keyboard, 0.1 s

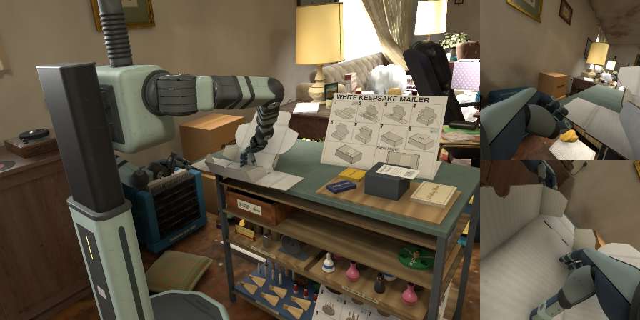R -10 552 1388, -1 100 3, -61 -3 79, 81, tips 13 -14 102, 18 87 105, 2 94 103, -11 91 102. L -262 541 1439, 80 45 39, 35 18 -92, 10, tips 13 -28 105, 17 -50 105, 3 -51 106, -11 -51 102. Base. Camera 1283, -3 35 94, 100 9 0

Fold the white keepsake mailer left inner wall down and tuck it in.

R> x3 L> a1 f8 s1 k1 q1 l2
